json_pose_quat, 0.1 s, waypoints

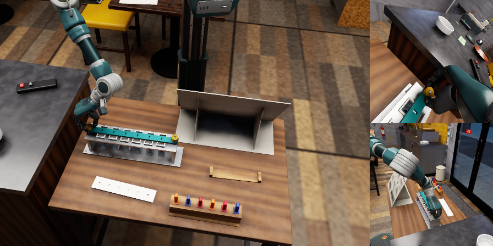R 324 -503 125, 1 0 -100, -11 -99 0, 18, tips 14 29 124, 24 62 125, 6 63 124, -10 40 63, -21 39 56. Base. Camera 1197 -329 1099, -64 15 -75, 19 98 4
{"arm": {"position": [0.324, -0.503, 0.125], "rotation": [0.002, -0.998, 0.055, -0.003], "gripper": 0.018, "thumb": [0.014, 0.029, 0.124], "index": [0.024, 0.062, 0.125], "middle": [0.006, 0.063, 0.124], "ring": [-0.010, 0.040, 0.063], "little": [-0.021, 0.039, 0.056]}, "base": [0.000, 0.000, 0.000]}

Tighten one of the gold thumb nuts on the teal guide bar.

{"arm": {"position": [0.325, -0.503, 0.125], "rotation": [0.002, -0.914, 0.407, 0.000], "gripper": 0.005, "thumb": [0.019, 0.059, 0.112], "index": [0.021, 0.048, 0.120], "middle": [0.005, 0.049, 0.118], "ring": [-0.010, 0.040, 0.059], "little": [-0.021, 0.040, 0.053]}}
